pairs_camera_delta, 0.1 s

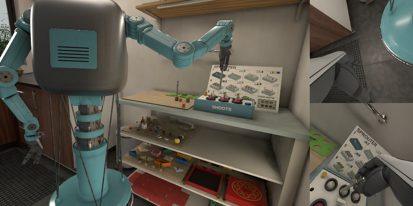R 390 -200 931, -5 97 23, 64 -14 76, 11, tips 15 33 124, 24 58 125, 7 59 125. L -700 334 913, -15 93 -35, 11 -33 -94, 96, tips 15 12 123, 21 -106 124, 4 -106 125. Base. Camera 1007, 4 -97 -23

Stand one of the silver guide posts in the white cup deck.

R: position x=+45 y=+15 z=-29 rotation rx=-0.4 ry=+7.9 rz=+1.4 grip=-11 thumb thumb_x=+1 thumb_y=+8 thumb_z=-2 index index_x=-1 index_y=-5 index_z=-1 middle middle_x=+0 middle_y=-4 middle_z=-2 | L: position x=+0 y=+0 z=+0 | base forward=+0 left=+0 turn_left=+0.0
